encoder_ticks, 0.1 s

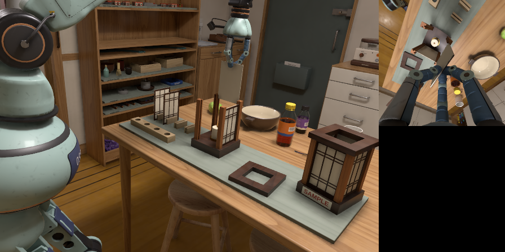R joints -20 42 56 -2 77 -13, 582 208 317, -5 -2 -100, 83 55 -5, 0, tips 0 -9 147, 6 5 146, -6 5 146. Torso joints 285. Base. Camera 156 -765 510, 26 89 -38, 96 -26 6
1824,2531,2690,2020,2926,1897,0,0,-9,147,6,5,146,-6,5,146,285,0,0,2048

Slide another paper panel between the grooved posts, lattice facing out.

1824,2533,2693,2020,2922,1897,0,0,4,141,-6,-4,137,6,-4,137,285,0,0,2048
